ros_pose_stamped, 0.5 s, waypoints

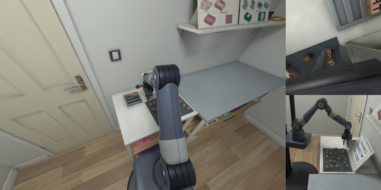R 603 8 74, 2 0 -100, 99 17 2, 34. Base. Camera 22 141 702, 70 -11 -70, -16 -99 0
pose: {position: {x: 0.6030, y: 0.0076, z: 0.0737}, orientation: {x: 0.646, y: 0.763, z: 0.006, w: 0.005}}
gripper: {position: 0.0338}
base: {forward: 0.0000, left: 0.0000, turn_left: 0.000}

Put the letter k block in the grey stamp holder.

pose: {position: {x: 0.5881, y: -0.1404, z: 0.0714}, orientation: {x: 0.688, y: 0.726, z: 0.003, w: 0.005}}
base: {forward: 0.0001, left: 0.0000, turn_left: 0.000}
